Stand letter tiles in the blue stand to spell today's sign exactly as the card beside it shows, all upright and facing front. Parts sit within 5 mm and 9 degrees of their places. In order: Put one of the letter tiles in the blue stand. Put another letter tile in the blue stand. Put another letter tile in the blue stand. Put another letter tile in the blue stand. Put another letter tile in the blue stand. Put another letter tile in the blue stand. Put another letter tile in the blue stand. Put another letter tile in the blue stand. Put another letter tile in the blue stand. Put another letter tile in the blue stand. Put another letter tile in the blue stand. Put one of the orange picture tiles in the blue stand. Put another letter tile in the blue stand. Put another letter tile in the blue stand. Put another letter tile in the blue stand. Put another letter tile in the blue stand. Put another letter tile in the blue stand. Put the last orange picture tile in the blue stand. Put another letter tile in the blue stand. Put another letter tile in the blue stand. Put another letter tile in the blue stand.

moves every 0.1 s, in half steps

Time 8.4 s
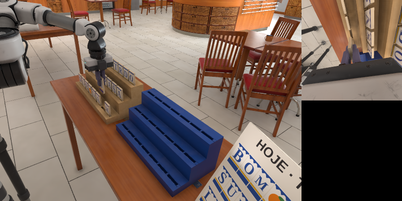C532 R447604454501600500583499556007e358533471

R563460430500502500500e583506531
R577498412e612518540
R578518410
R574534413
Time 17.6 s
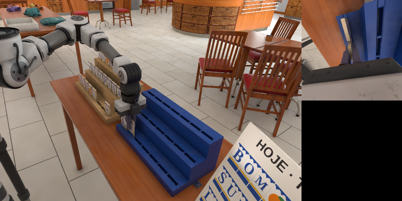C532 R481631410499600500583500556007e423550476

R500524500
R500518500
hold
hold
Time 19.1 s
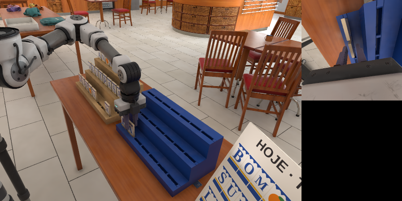C532 R481627410500600500583500556026e422548476

R499396502
R499392506
R495400526e459460503
R489414554e439472510
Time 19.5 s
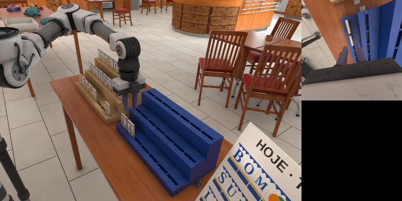C532 R481606412500600500583499556026e416538475

R482432579e424486514
R479448594
R478462602
R477470604
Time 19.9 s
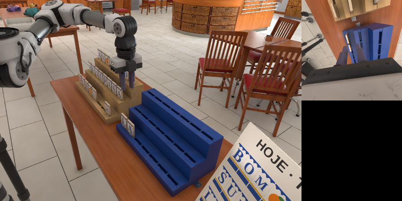C532 R477595430500600500583500556026e400536478

R476474606500500500500
R476476606
R476476606
R476476606
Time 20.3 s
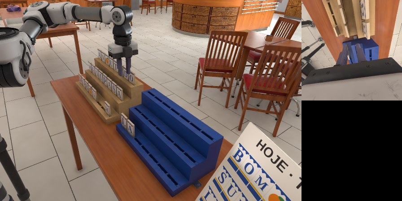C532 R472589451500600500583500556026e386538479

R476476606
R476480607
R476488606
R476502601
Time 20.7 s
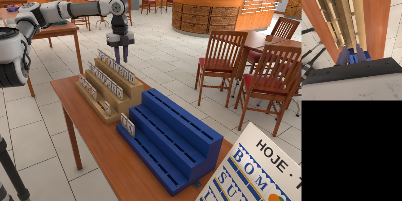C532 R468585473500600500583500556026e378539478

R483516582
R490528552
R496528524
hold
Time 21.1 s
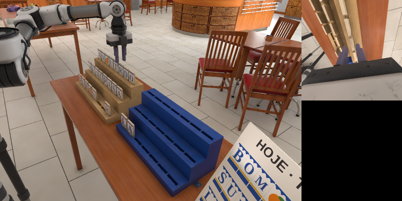C532 R465590485500600500583500556026e375542479

R500504500
hold
hold
R501528498
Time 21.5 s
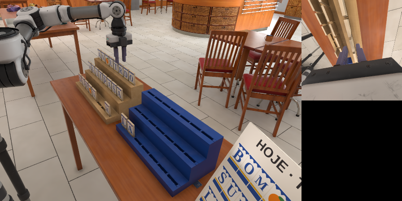C532 R465590485500600500583500556026e375542479

R503556499
R503564499
R503552499500500500474
R498532499
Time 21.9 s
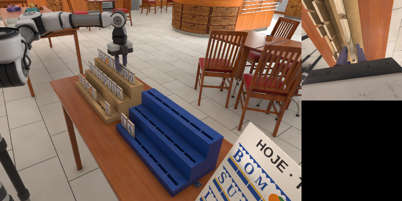C532 R466601485500600500583500556026e375548480

R498514499
hold
R500502500
hold
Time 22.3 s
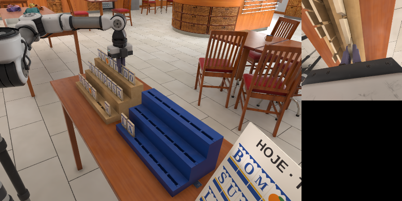C532 R465603485500600500583500556007e375549480

hold
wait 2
R500476500
R500448500
R502416501
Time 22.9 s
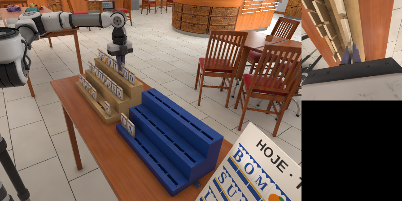C532 R465598485500600500583500556007e375546479

R501398498
R503390493
R505396480
R514424449
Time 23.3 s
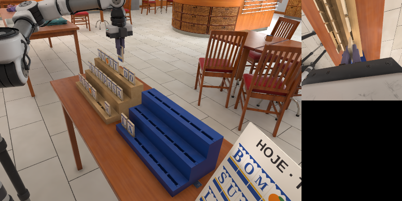C532 R466577483500600500583500556007e377536477

R523458416
R529490397
R531508393
R531520393
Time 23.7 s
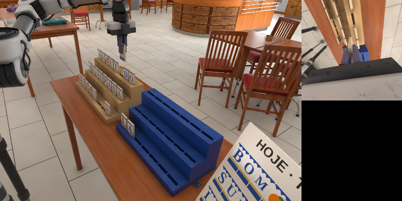C532 R471573465500600501583500556007e383531476

R530524395
R530526395
R530526395
R529526392
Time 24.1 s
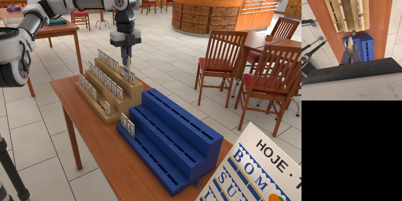C532 R477578443500600501583500556007e393529476

R529524392
R530524395e582520498
R529526397e590528495
R529534397
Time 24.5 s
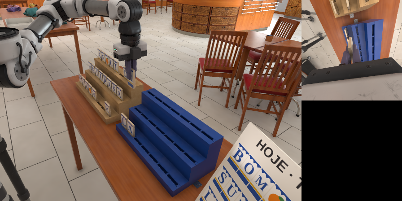C532 R483583421500600500583500556007e409531475

R528538399
R525552406
R523568420
R514588449
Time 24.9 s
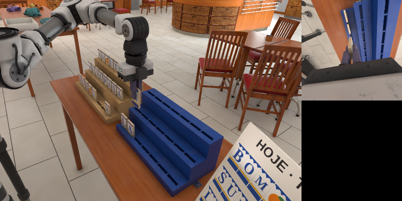C532 R488594402500600501583500556007e427532469

R507600475
R501606494
R501602498
R502582501
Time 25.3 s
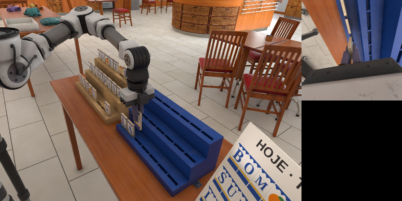C532 R488615399500600500583500556007e433541469

R500558500
R499528502
hold
R499500502
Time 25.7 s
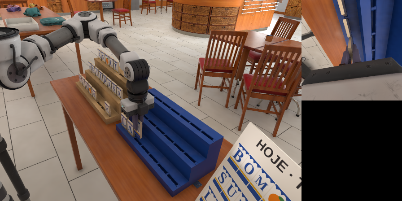C532 R489622399500600500583500556007e434544469

hold
R500500500
R500514500
R501540498
R501552498
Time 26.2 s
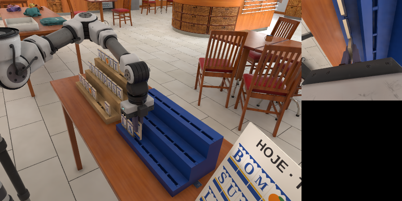C532 R488626399500600500583500556007e435546469

R501546498
R500530500
R500522500
R500514500
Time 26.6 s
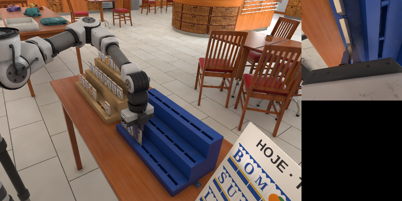C532 R489633399500600500583500556007e436550469

hold
hold
R500502500500502500519
hold
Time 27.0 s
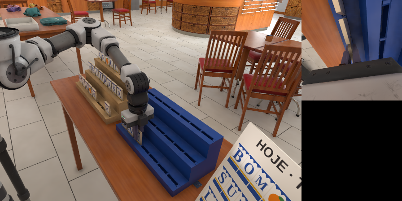C532 R489634399500600500583500555007e436550469

hold
hold
hold
hold
R500486500
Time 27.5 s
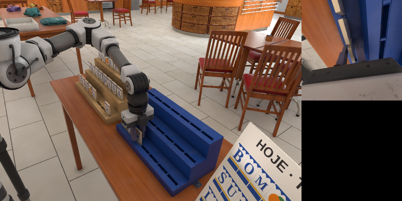C532 R489634399500600500584500555026e436550469

R500462500
R497436507
R492416518
R484414541
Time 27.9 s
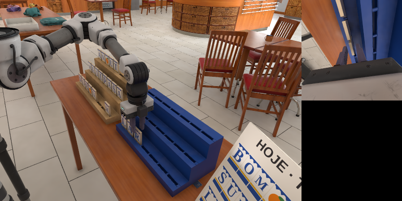C532 R488623401501600500584499555026e433544470

R474426563e421466528
R465444583e407480530
R460458594e396488530
R458466597
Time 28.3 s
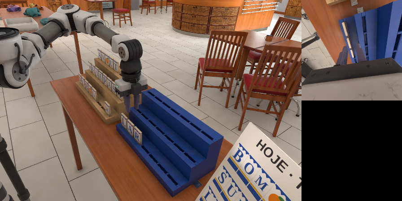C532 R482610416501600500584499555026e414539476

R457472599
R459474600
R459478600
R458482597
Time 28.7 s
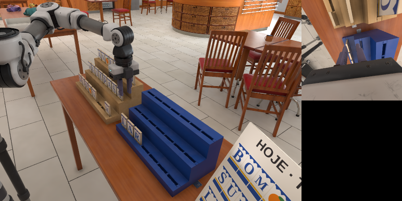C532 R473605436501600500584499555026e393538479

R459490596
R466502581
R477518555
R489520528
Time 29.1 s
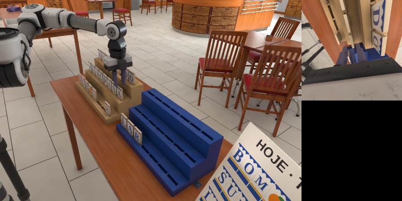C532 R467605452500600500584500555026e380540479

R497512512
hold
hold
hold
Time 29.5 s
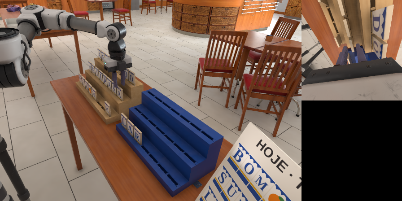C532 R466606454500600500584500555026e379541479

R501526498
R501552498
R500562500500498500500
R500550500500498500474
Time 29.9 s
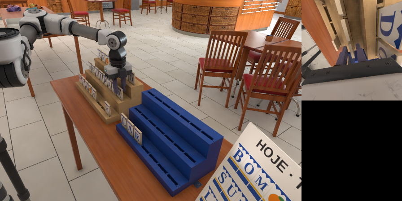C532 R466616454500600500583500556026e380545480

R500532500
R501514498
R500504500
hold
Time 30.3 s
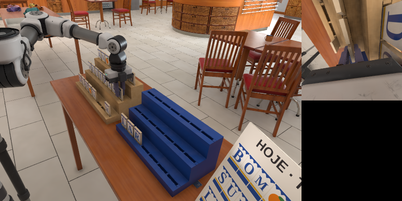C532 R466619454500600500583500556009e380547480

hold
hold
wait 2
R500472500
R500442500
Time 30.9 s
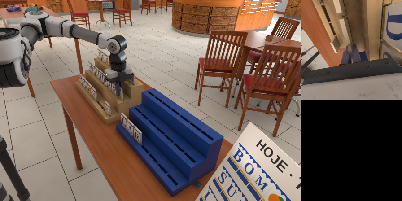C532 R466617454500600500583500556007e380546480

R501412498
R503398493
R517404468
R529422436
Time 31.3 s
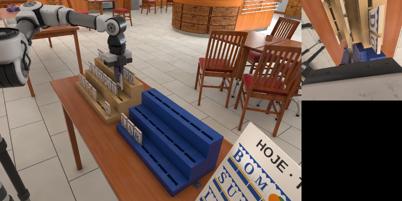C532 R467598451500600500583499556007e380536478

R541452409
R548474399
R550490395e597486494
R550496393e607514496
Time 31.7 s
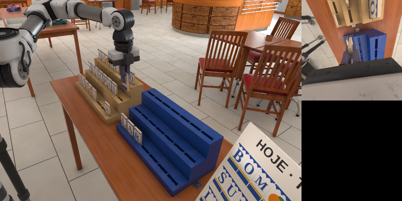C532 R476591432500600501583500556007e397530476

R549500392e610518490
R549502392e609504477
R548502394
R548506394
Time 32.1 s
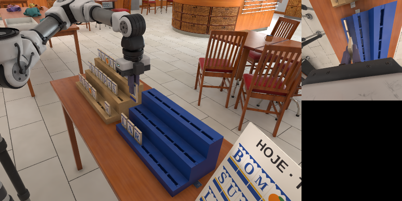C532 R486592410500600501583500556007e420531472

R549516397
R546534402
R536562426
R521588453
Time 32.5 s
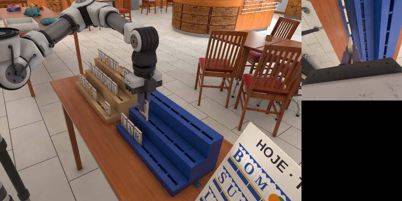C532 R495598391500600501583500556007e439532462

R509606480
R502606495
R500586500
R500562500501502498500
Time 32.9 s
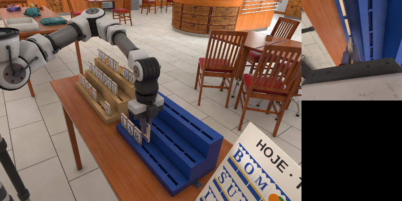C532 R496618388500600500583500556007e445541461

R500532500
hold
hold
hold
hold
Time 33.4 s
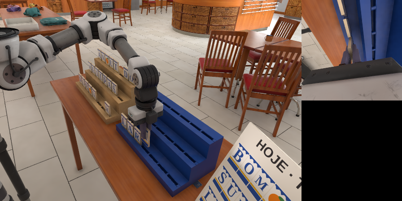C532 R496623388501600500584499555007e446543461

R499526502499498502500
R499552502
R499556502
R500538500
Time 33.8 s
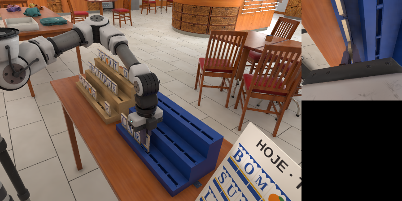C532 R496630388500600500583500556007e447547461

R500524500
R500518500
R502510501
hold
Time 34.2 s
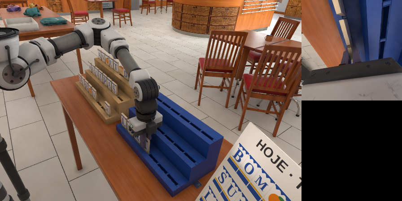C532 R496634388500600500583500556007e448549461

R500502500
hold
hold
R500502500500500500519
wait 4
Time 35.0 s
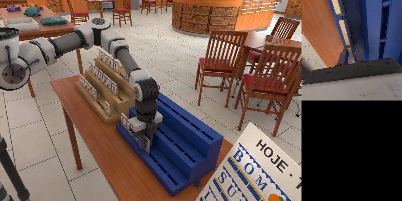C532 R496634388500600500583500556026e448549461

hold
R500486500
R500460500
R500430500
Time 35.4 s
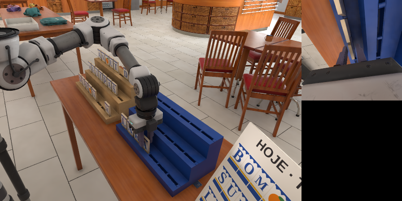C532 R496629388500600500583500556026e447547461

R500404500
R495396511
R487398529
R475414555
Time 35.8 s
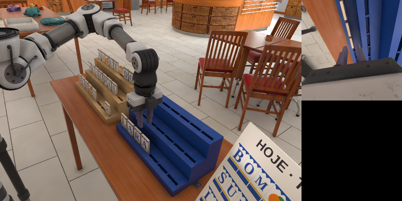C532 R494609392500600500583500556026e441537463

R466434579
R459454596e400492551
R456468603e397504548
R456476603e396504541
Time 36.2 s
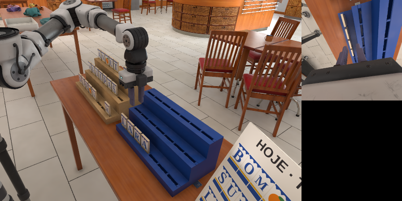C532 R486600411500600500583500556026e422534472

R455480605e394500531
R455480605
R455480605
R455480605500500500500
